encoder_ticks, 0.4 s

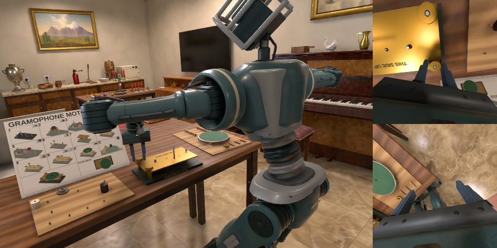R joints 115 99 -102 136 -83 102 -106, 268 -371 975, 0 0 -100, -58 -82 0, 101. L joints 87 66 -98 112 85 -80 -159, 414 303 868, 1 0 -100, 43 90 0, 31. Torso joints 361. Base. Camera -442 705 1272, 76 -59 -28, -63 -78 -6
3359,3172,886,3598,1104,3205,839,101,3042,2797,931,3320,3012,1134,241,31,361,0,0,2048

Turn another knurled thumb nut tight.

3359,3172,886,3598,1104,3205,838,101,3014,2797,964,3318,3007,1122,807,42,361,0,0,2048
